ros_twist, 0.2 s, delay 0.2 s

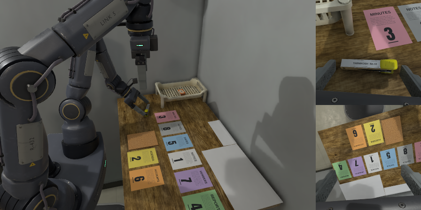R 377 25 1324, 0 0 -100, 0 100 0, 110. L 351 395 950, 70 -10 -70, -15 -99 0, 110. Base. Camera 406 -495 1572, 2 82 -57, 100 -4 -3

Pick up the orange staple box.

right_twist: {linear: {x: 0.000, y: 0.000, z: 0.000}, angular: {x: 0.00, y: 0.00, z: 0.00}}
right_gripper: {position: 0.110}
left_twist: {linear: {x: -0.007, y: 0.001, z: 0.019}, angular: {x: 0.00, y: 0.01, z: 0.00}}
left_gripper: {position: 0.110}
cmd_vel: {linear: {x: 0.000, y: 0.000}, angular: {z: 0.00}}
